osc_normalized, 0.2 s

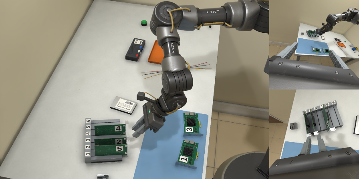R 621 -348 113, 52 -32 -79, -60 -80 -7, 22. L 488 104 317, 33 -88 -35, -91 -39 13, 110. Camera 1195 283 1178, -47 -53 -71, -75 66 1

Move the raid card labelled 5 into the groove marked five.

[0.079, 0.049, -0.043, 0.002, -0.011, 0.000, 0.59, 0.000, 0.000, 0.000, 0.000, 0.000, 0.000, -1.00]
